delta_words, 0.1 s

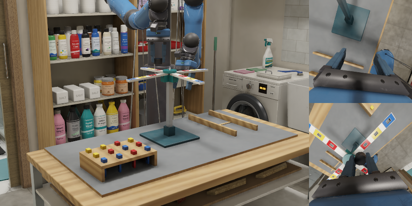R 14 256 1660, 0 100 -3, -100 0 1, 33. L 123 416 1872, -22 92 -32, -67 9 73, 84. Base. Camera 612, 0 26 97, 100 0 0

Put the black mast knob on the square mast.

R right 32 down 2 away 16 tipaway 1 ccw 9 close 12 L right 0 B500500500
